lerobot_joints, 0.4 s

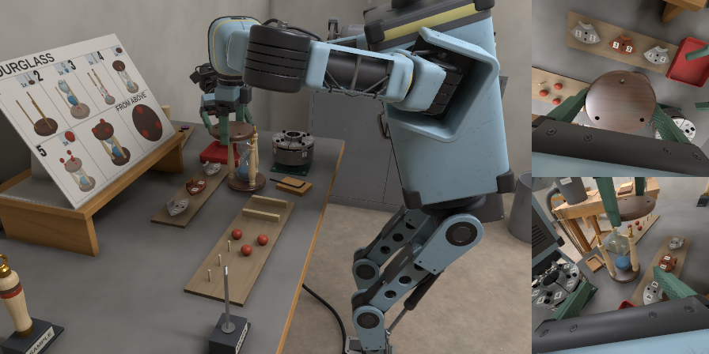R joints 95 14 -83 53 -42 84 -93, 514 17 131, -51 72 -47, 81 58 0, 110. L joints 126 39 -104 108 -79 83 -116, 465 171 182, 1 0 -100, -5 -100 0, 108. Torso joints 460. Base. Camera 198 1089 559, 17 -87 -47, -98 -20 1
{"right_j1.pos": 95.0, "right_j2.pos": 13.7, "right_j3.pos": -82.6, "right_j4.pos": 53.0, "right_j5.pos": -41.7, "right_j6.pos": 84.2, "right_j7.pos": -93.3, "right_grip.pos": 100, "left_j1.pos": 126.5, "left_j2.pos": 39.2, "left_j3.pos": -103.6, "left_j4.pos": 107.6, "left_j5.pos": -79.3, "left_j6.pos": 83.1, "left_j7.pos": -116.3, "left_grip.pos": 98, "t1.pos": 459.6, "forward.pos": 0.0, "left.pos": 0.0, "turn_left.pos": 0.0}

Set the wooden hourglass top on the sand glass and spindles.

{"right_j1.pos": 95.0, "right_j2.pos": 13.6, "right_j3.pos": -82.6, "right_j4.pos": 52.9, "right_j5.pos": -41.7, "right_j6.pos": 84.2, "right_j7.pos": -93.3, "right_grip.pos": 100, "left_j1.pos": 125.7, "left_j2.pos": 33.2, "left_j3.pos": -102.6, "left_j4.pos": 108.5, "left_j5.pos": -78.9, "left_j6.pos": 81.9, "left_j7.pos": -109.8, "left_grip.pos": 89, "t1.pos": 459.9, "forward.pos": 0.0, "left.pos": -0.2, "turn_left.pos": 0.0}
